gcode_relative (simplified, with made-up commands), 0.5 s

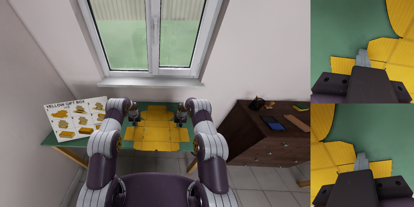R 549 -182 752, 1 0 -100, 0 -100 0, 0. L 550 186 752, 1 0 -100, 0 -100 0, 0. Base. Camera 26 3 1515, 72 2 -69, 3 -100 0

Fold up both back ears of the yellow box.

T1 G91 G1 X-0.2 Y-14.0 Z15.5
T2 G91 G1 X-3.9 Y-10.2 Z13.6 A-0.6 B-0.1 C0.5 S0.0
